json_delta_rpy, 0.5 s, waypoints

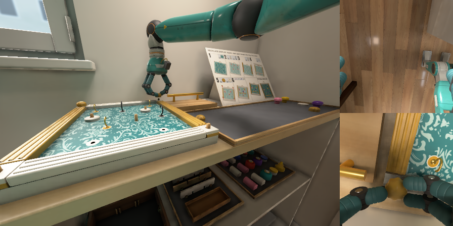R 644 -178 850, 0 0 -100, -27 96 0, 17, tips 0 -19 129, 12 16 131, -12 16 131. L 330 396 954, -2 8 -100, 2 -100 -8, 126, tips 0 75 145, 12 -74 147, -12 -74 147. Base. Head -23 17. Camera 178 -36 923, 88 -37 -30, -39 -92 0

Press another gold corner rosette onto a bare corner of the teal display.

{"right": {"position": {"x": 3.6, "y": -3.1, "z": -23.4}, "grip": 0.02, "thumb": {"thumb_x": 0.0, "thumb_y": 10.9, "thumb_z": -5.6}, "index": {"index_x": 0.0, "index_y": -9.6, "index_z": -4.6}, "middle": {"middle_x": 0.0, "middle_y": -9.7, "middle_z": -4.7}}, "left": {"position": {"x": -0.1, "y": 0.0, "z": 0.0}, "rotation": {"roll": -0.8, "pitch": -0.2, "yaw": 0.0}}, "base": {"forward": 0.0, "left": 0.1, "turn_left": 0.0}, "head": {"pan": 0.1, "tilt": 0.0}}
